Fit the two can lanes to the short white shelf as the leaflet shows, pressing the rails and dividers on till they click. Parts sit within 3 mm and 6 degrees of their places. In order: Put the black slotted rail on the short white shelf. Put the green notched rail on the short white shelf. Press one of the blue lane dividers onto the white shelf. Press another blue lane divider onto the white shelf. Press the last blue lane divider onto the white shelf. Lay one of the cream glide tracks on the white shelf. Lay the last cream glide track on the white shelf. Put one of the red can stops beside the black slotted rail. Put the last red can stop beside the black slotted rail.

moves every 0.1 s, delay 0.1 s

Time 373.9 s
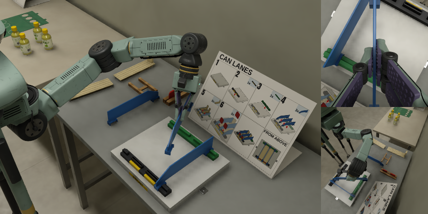C540 R518695466483590459408500538003e450671524

R488500486500519500500
R489501486500518500500
R488506486500518500500
R490519487500516501500e505500494
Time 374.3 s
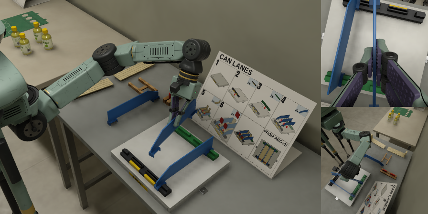C540 R513695460473590465421500562003e454672520

R493532491500512501500e500503501
R496532495500506500500e499508505
R498525499
R500513501500500500500
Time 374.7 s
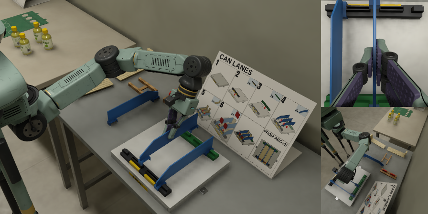C540 R509706456466590471434500575003e455674519

hold
hold
hold
R500504500
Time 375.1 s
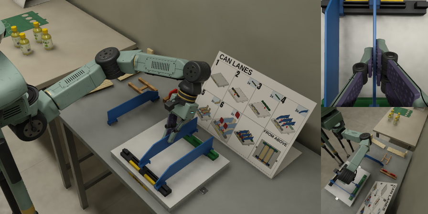C540 R509709456466590471434500575003e455676520

R500508500500500499500
R500509500
R500509500
R500509500
